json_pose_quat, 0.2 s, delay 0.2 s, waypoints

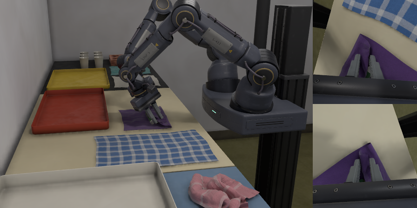R 402 -140 33, -47 3 -88, -79 43 44, 20. L 412 40 33, -48 2 -88, 82 35 -44, 20. Base. Camera 676 1340 528, -19 -93 -31, -98 20 0
{"right": {"position": [0.402, -0.140, 0.033], "rotation": [0.200, 0.516, -0.821, -0.142], "gripper": 0.020}, "left": {"position": [0.412, 0.040, 0.033], "rotation": [0.210, -0.553, -0.795, 0.133], "gripper": 0.020}, "base": [0.000, 0.000, 0.000]}

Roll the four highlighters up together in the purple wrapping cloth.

{"right": {"position": [0.421, -0.142, 0.057], "rotation": [0.132, 0.525, -0.836, -0.090]}, "left": {"position": [0.429, 0.041, 0.055], "rotation": [0.137, -0.563, -0.810, 0.088], "gripper": 0.021}, "base": [0.000, 0.000, 0.001]}
